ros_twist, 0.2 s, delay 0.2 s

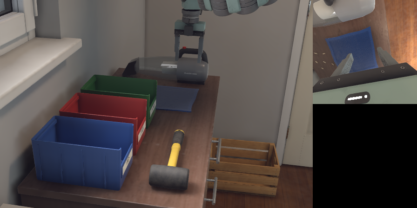R 384 -153 996, 0 0 -100, -100 4 0, 76. Camera 235 1401 1479, 16 -90 -40, -98 -18 3

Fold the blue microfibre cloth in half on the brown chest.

twist: {linear: {x: -0.029, y: -0.089, z: -0.158}, angular: {x: 0.00, y: 0.01, z: 0.04}}
gripper: {position: 0.045}
